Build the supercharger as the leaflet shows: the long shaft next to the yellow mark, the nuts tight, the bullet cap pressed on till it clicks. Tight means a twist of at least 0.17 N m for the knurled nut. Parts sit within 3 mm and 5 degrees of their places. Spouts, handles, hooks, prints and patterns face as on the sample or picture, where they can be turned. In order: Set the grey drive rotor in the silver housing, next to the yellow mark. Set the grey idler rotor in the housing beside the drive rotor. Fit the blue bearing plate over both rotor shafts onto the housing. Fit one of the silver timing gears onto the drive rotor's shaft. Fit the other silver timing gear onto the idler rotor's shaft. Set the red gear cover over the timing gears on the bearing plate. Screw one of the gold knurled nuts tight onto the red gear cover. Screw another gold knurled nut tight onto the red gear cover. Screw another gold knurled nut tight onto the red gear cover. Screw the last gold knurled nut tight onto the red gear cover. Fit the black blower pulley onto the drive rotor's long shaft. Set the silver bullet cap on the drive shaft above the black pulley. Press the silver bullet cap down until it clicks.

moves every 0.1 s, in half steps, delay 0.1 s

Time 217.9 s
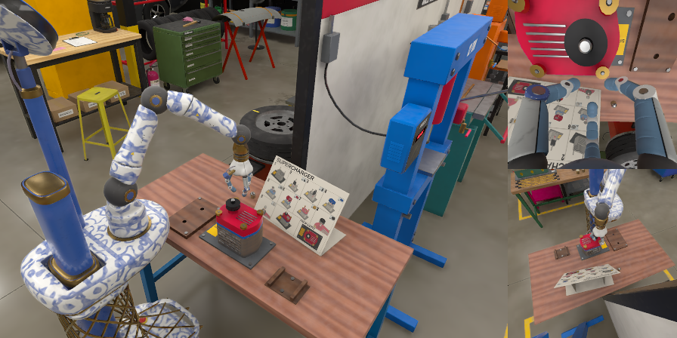C533 R489719552499600499461500592043t500471646i525515646m474514646e419619541

R534540598503504499500t500507498i491495497m509495497
R529544598503504499500t500496502i505503503m495503503
R525548598503506499500i504502502e524562554
R521552598503506499500
R517556597503506499500
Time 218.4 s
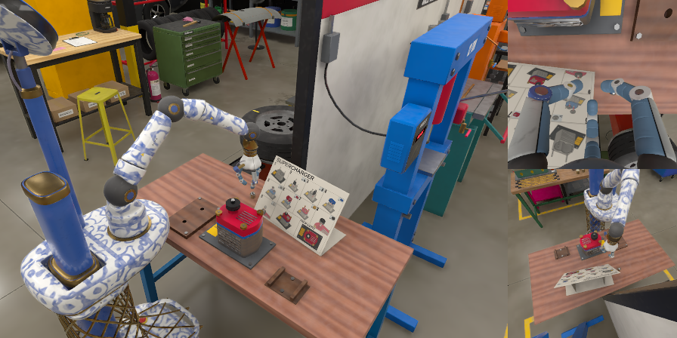C533 R498730577498600499466500594035t500474646i521513646m478512646e428634556

R515560591502506496500
R507566588502506496500
R503572584503504499500
R502574571503504499500
R501574553503506499500
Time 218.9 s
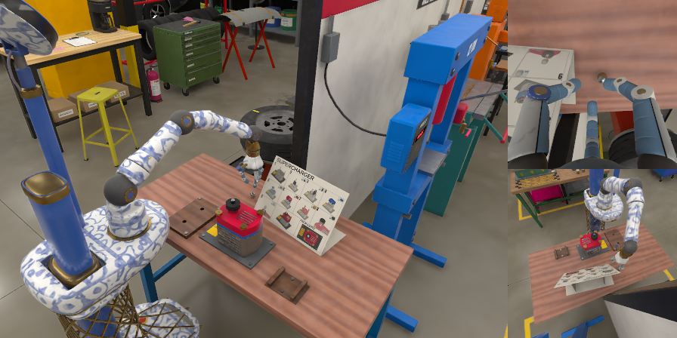C533 R500746601499600499470500596039t500472646i524514646m476514647e433653567

R499558532503506499500
R499538513503506499500
R501518503
R500506500
hold
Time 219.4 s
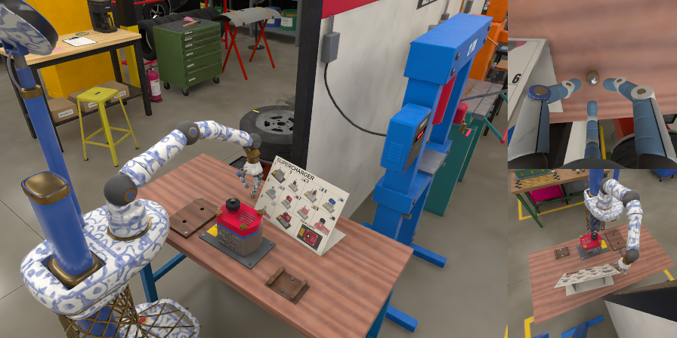C533 R500759609499600500475500597040t500472646i524514646m476514647e436665570

hold
R498514499
R498530499
R498540499
R498540499e502530510
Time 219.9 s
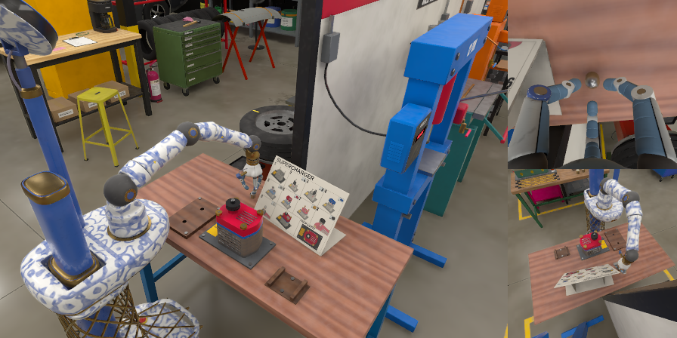C533 R499762609499600500475499597040t500472646i524514646m476514647e436666570

R500536500
R500528500
R501516498
hold
hold
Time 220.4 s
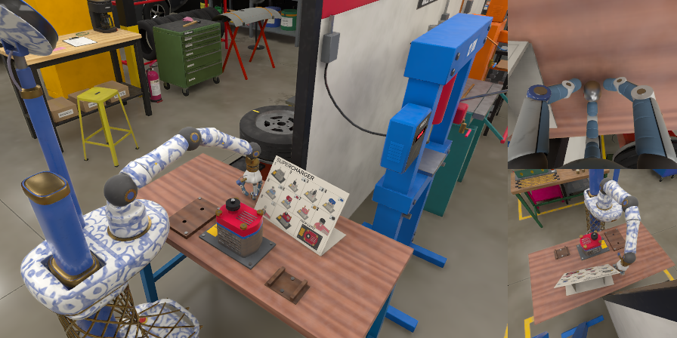C533 R499770608499600500475499597040t500472646i524514646m476514647e437672571

Rt500502500i498499500m503499500
Rt500508500i493496500m508496500
Rt500511500i490494500m511494500
Rt500511500i490494500m510494500
Rt500501500i497498499m503498499
Rt500504497i493496495m507496495
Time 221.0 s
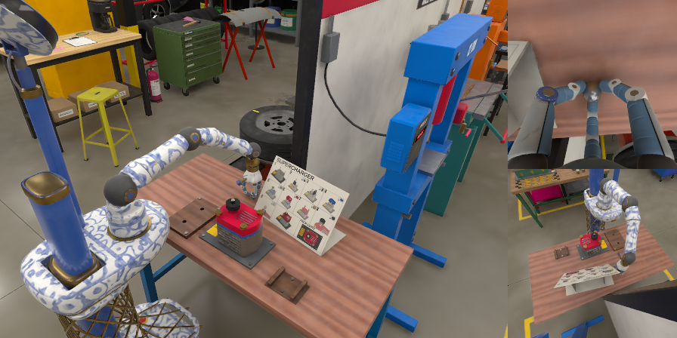C533 R499770608499600500475499597024t500480647i518510648m483510648e437672571

Rt500508495i488493492m512493492
Rt500510495i487493493m513493492
Ri488494494
hold
Rm512494494
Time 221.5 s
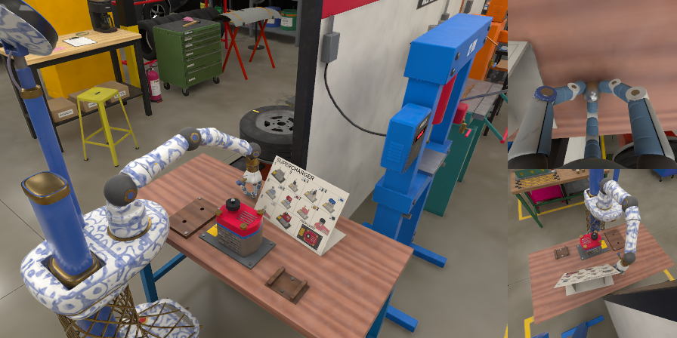C533 R499771608499600500475499597023t500480646i517510646m484509646e437672571

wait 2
R498484499
R496464498
R491436490
R485416478
R477406464
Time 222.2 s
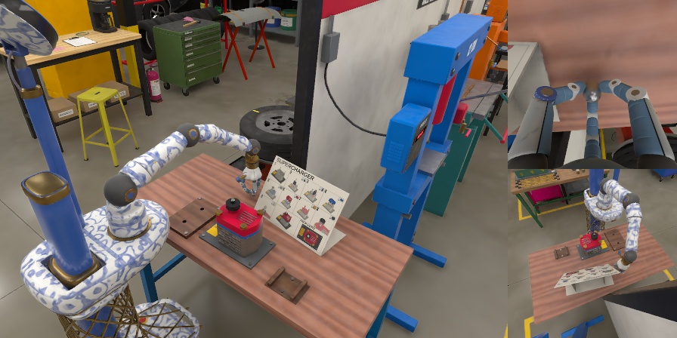C533 R499764608499600501475499597023t500480646i517510646m484510646e435666571

R471408450
R467414440
R466420433e458414471
R466426427499502502500e458422466
R466430422
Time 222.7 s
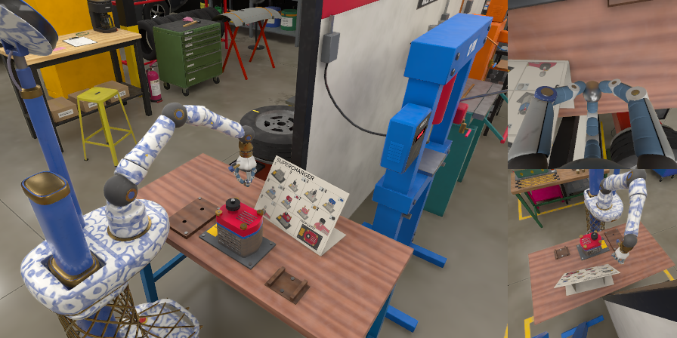C533 R491741595500600501475499597023t500480646i517510646m484510646e425641564

R468432418
R471436416m511493495
R475440413
R476444409
R478446405
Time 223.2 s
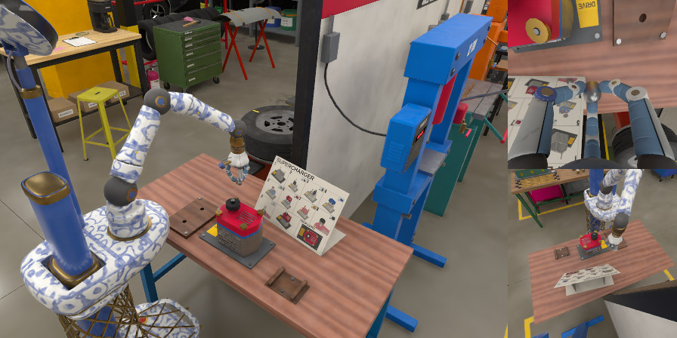C533 R484724574500600502475498597023t500480646i517510646m483509646e416622551

R481448402
R487452400
R491456400497502501500e478472449
R495464406
R497472416
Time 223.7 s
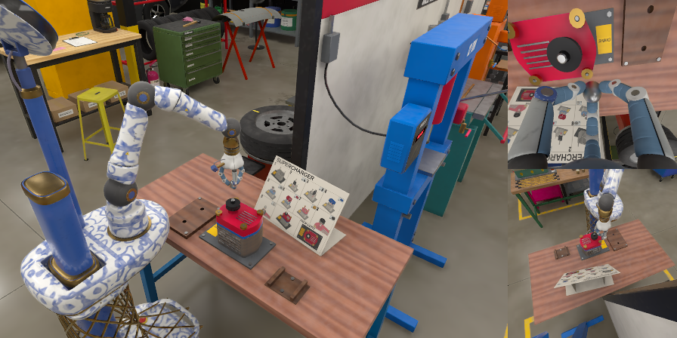C533 R480710548500600502476498597023t500480646i517510646m483509646e408611534

R501484437
R502496460
R503502482
hold
R500500500
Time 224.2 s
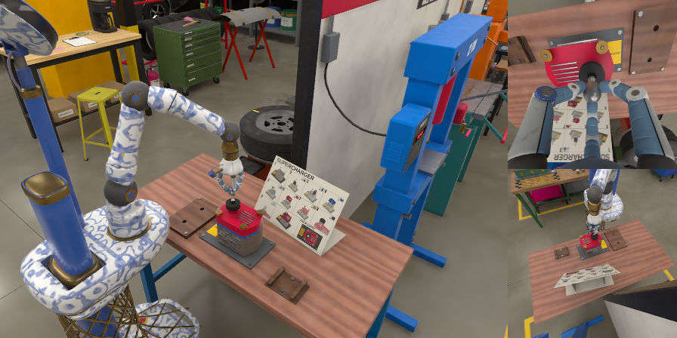C533 R480707534499600501476499597023t500480646i517510646m483509646e407609528

hold
hold
R500504500
R502508501
R502512501i489493494m512494494
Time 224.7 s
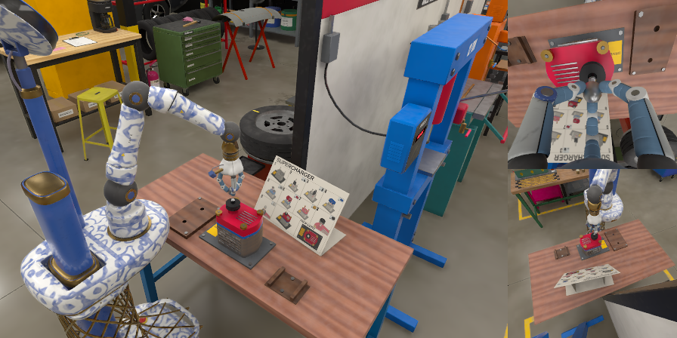C533 R480707534499600501476499597023t500480646i517510646m483509646e407609528

R500512500
R500510500
R500510500
R499512502
R499512502
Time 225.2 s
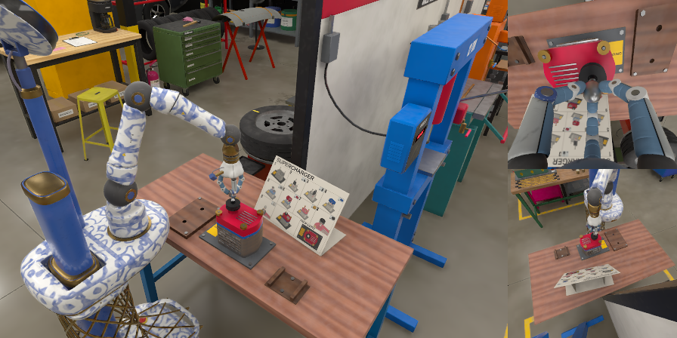C533 R480710534499600501476499597023t500480646i517510646m484510646e409610529

R500510500
R502510501
R502512501
R502512501
R500510500
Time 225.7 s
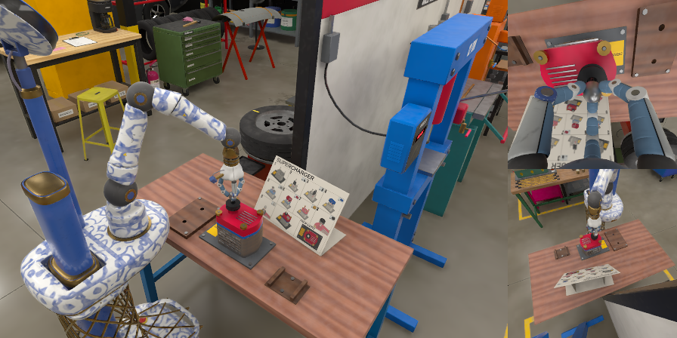C533 R480714535499600501476499597023t500480646i517510646m484510646e410611531

R499510502
R499512502
R500512500
R501510498
R500512500
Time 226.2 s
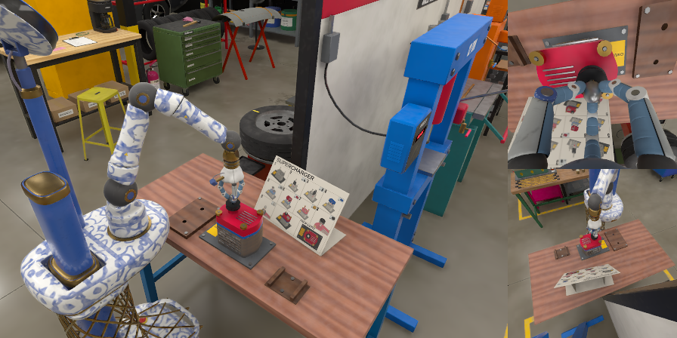C533 R480717535499600501476499597023t500480646i517509646m484509646e411611532

R500510500
R500506500
hold
hold
R500500500t500508496i490494495m510495495
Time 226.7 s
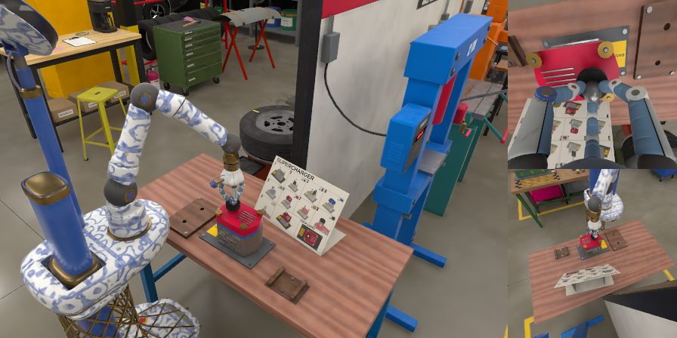C533 R480719535499600501476499597023t500480646i517509646m484510646e412612532

Rt500503498i496498498m504498498
Rt500499500i501500500m499500500
Rt500499500i501500500m499500500
Rt500498500i501501500m499501500
Rt500498500i502501500m498501500
Rt500498500
Rt500499500
Rt500499500i501501500m498501500
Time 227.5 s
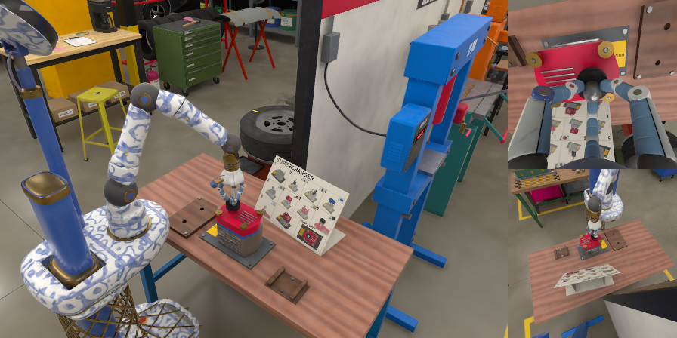C533 R480719535499600501476499597030t500477646i521511646m481511646e412612532

Rm498501500
Rt500499500
hold
Rt500499500
hold
R500490500t500499500
R498478499t500500501i499500500m501499500
R498472499t500506500i494497500m506497500
R499474497t500511500i491495500m509495500
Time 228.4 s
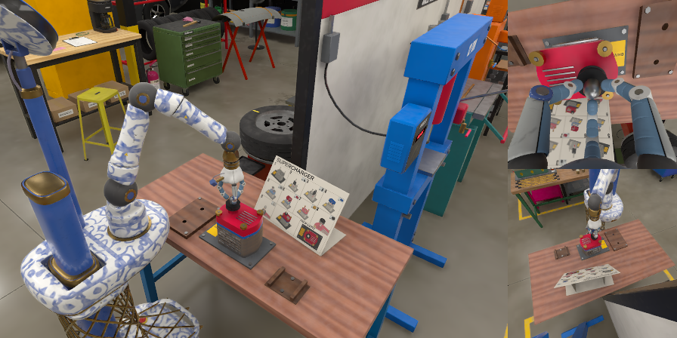C533 R480716535499600501476499597033t500475646i521512646m479512646e411611531

R501480498t500505498i493496497m507496497
R500488500t500500501i499500500m501499500
Rt500502501i498499501m502499501
R502498501t500508497i490495496m510494496
Rt500501500i501500501m500500501
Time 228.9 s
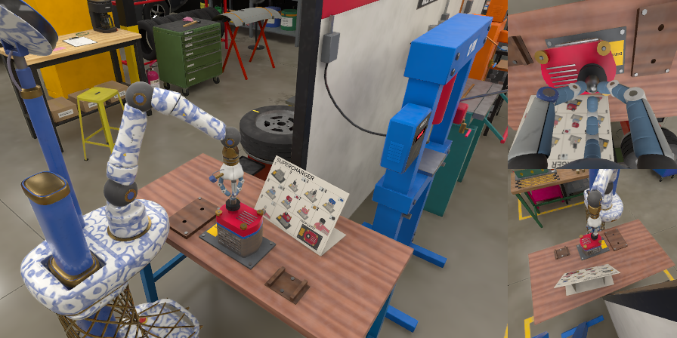C533 R480713535499600501476499597018t500483647i514508646m486508647e410610530

Rt500503501i498499501m502499501
Ri500500502m500500502
Rt500504501
Rt500504498i495497498m505497498
Rt500511494i487492492m514492492
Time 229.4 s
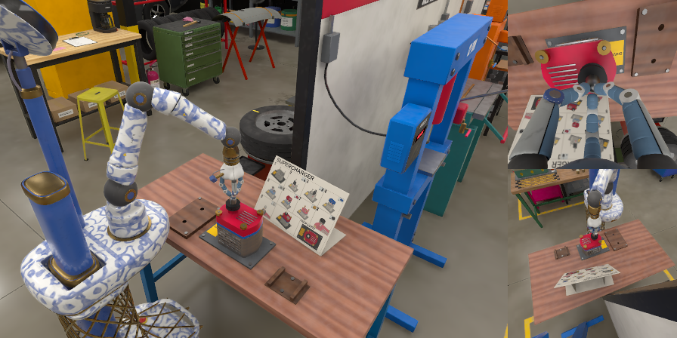C533 R480712535499600501476499597007t500488647i510506646m491505646e410610530

Rt500501500i499500500m501500500
R500502500t500505498i495497497m506497497
R500506500t500501500i499500500m501500499
R500510500t500499501i502501502m498501501
R500510500
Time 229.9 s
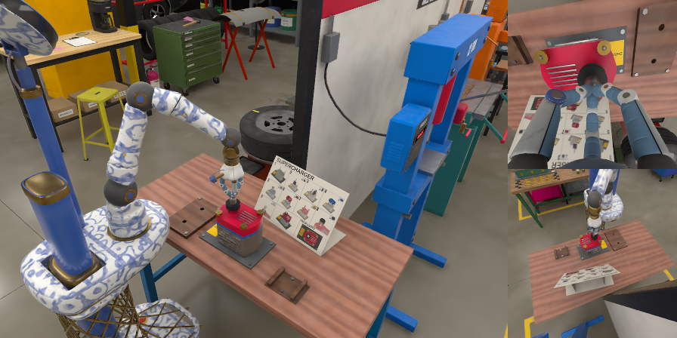C533 R480713535499600501476499597000t500491645i507504645m493504645e410610530

R500512500m498502502
R500514500i502502502
hold
Ri503502503m498502502
Ri503503503
hold
Ri504503503
R501508498
R501500498t500497500i506505504m496504502
R501496498t500491500i511508503m491507502
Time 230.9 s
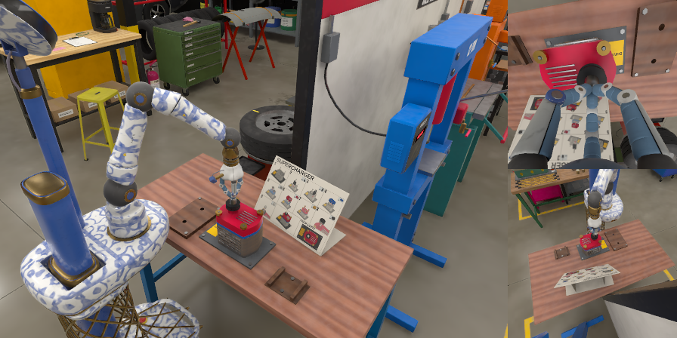C533 R480713535499600501476499597003t500490646i508504646m491505646e410610530

R500494500t500485500i513508500m486509500
R500498500t500487500i510505498m489506499e499502508
R500504500m493503499
R499508502
R500508500i501500500
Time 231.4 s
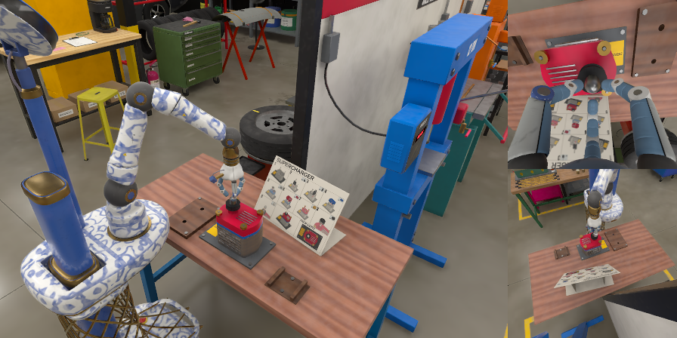C533 R480713535499600501476499597034t500475646i521513647m479513647e410611531

R501510498
R500514500
R500520500
R500524500
R500518500
